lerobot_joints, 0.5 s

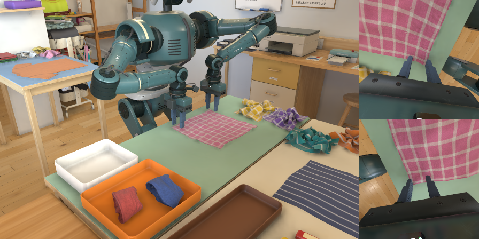R joints 69 57 -94 142 -114 86 -3, 256 -179 27, -1 0 -100, 100 -1 -1, 34. L joints 100 16 -120 130 81 -63 23, 256 46 28, -1 0 -100, -100 1 1, 34. Torso joints 296. Base. Camera 1028 -982 565, -62 66 -42, 73 69 -1
{"right_j1.pos": 68.5, "right_j2.pos": 56.7, "right_j3.pos": -93.5, "right_j4.pos": 142.4, "right_j5.pos": -113.5, "right_j6.pos": 86.3, "right_j7.pos": -3.0, "right_grip.pos": 31, "left_j1.pos": 99.8, "left_j2.pos": 15.8, "left_j3.pos": -119.6, "left_j4.pos": 129.9, "left_j5.pos": 80.5, "left_j6.pos": -63.2, "left_j7.pos": 23.4, "left_grip.pos": 31, "t1.pos": 296.2, "forward.pos": 0.0, "left.pos": 0.0, "turn_left.pos": 0.0}

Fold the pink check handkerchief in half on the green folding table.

{"right_j1.pos": 67.8, "right_j2.pos": 56.6, "right_j3.pos": -96.4, "right_j4.pos": 141.4, "right_j5.pos": -116.5, "right_j6.pos": 84.3, "right_j7.pos": -2.9, "right_grip.pos": 31, "left_j1.pos": 97.6, "left_j2.pos": 14.9, "left_j3.pos": -121.3, "left_j4.pos": 128.9, "left_j5.pos": 77.5, "left_j6.pos": -62.4, "left_j7.pos": 24.4, "left_grip.pos": 31, "t1.pos": 297.3, "forward.pos": -0.2, "left.pos": 0.0, "turn_left.pos": 0.0}
